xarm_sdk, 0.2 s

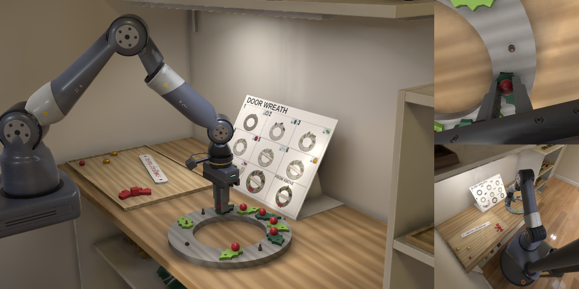R 505 -248 840, 0 0 -100, -4 100 0, 20. Base. Camera -245 -1414 1460, 51 80 -30, 84 -54 -3
arm.set_servo_cartesian([505.2, -248.0, 840.0, 179.9, -0.1, -177.8])
arm.set_gripper_position(154)
base.move(0.0, 0.0, 0.0)

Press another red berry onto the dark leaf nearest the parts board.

arm.set_servo_cartesian([505.2, -248.5, 841.2, 180.0, -0.1, -177.8])
arm.set_gripper_position(232)
